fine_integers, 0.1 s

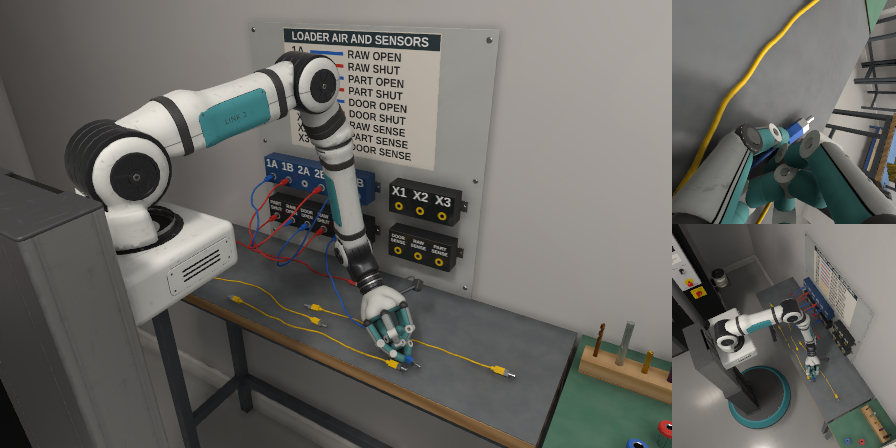R 436 -280 896, -28 -68 -68, -96 14 26, 14, tips 0 -6 145, -14 4 120, 15 22 108, -6 9 149, 20 7 92. Base. Camera -322 -642 1646, 73 51 -46, 56 -83 -4
43639,-28050,89644,16376,-16944,4082,1358,0,-615,14518,-1366,416,12032,1549,2221,10822,-590,945,14868,2001,683,9162,0,0,0

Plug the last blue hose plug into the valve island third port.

43689,-28035,90215,16434,-16882,4174,0,0,251,13926,-1497,478,11841,1552,2230,10813,-61,-736,13902,2006,681,9330,16,4,2
